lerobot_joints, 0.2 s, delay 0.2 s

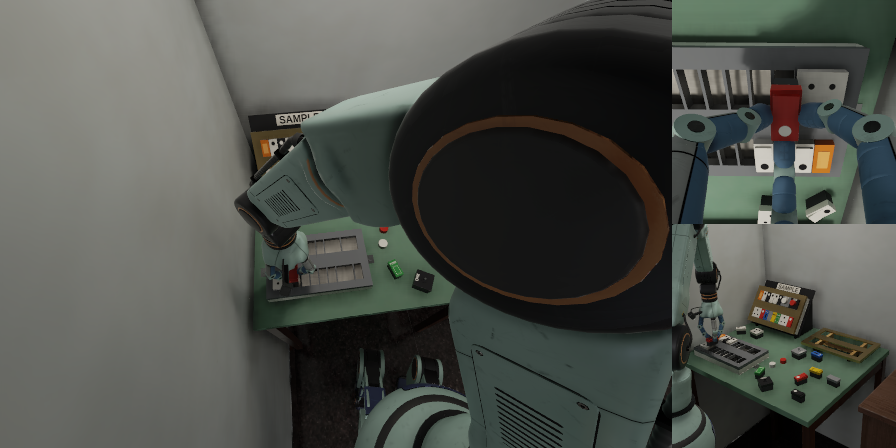R joints -52 23 114 -11 40 -15, 243 348 85, -3 -2 -100, 25 97 -2, 21, tips 0 -18 146, 17 10 146, -16 10 146. Torso joints 215. Base. Camera 42 219 666, 49 7 -87, 13 -99 0
{"j1.pos": -52.1, "j2.pos": 22.6, "j3.pos": 113.8, "j4.pos": -10.9, "j5.pos": 39.8, "j6.pos": -15.2, "grip.pos": 15, "thumb_x.pos": 0.0, "thumb_y.pos": -17.6, "thumb_z.pos": 145.9, "index_x.pos": 16.8, "index_y.pos": 10.3, "index_z.pos": 145.6, "middle_x.pos": -15.9, "middle_y.pos": 9.5, "middle_z.pos": 145.6, "t1.pos": 215.0, "forward.pos": 0.0, "left.pos": 0.0, "turn_left.pos": 0.0}

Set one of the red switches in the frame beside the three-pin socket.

{"j1.pos": -51.9, "j2.pos": 22.8, "j3.pos": 113.7, "j4.pos": -10.2, "j5.pos": 39.7, "j6.pos": -15.5, "grip.pos": 4, "thumb_x.pos": 0.0, "thumb_y.pos": -4.6, "thumb_z.pos": 139.9, "index_x.pos": 0.9, "index_y.pos": 0.4, "index_z.pos": 136.6, "middle_x.pos": -1.0, "middle_y.pos": 0.6, "middle_z.pos": 137.6, "t1.pos": 215.0, "forward.pos": 0.0, "left.pos": -0.1, "turn_left.pos": 0.0}
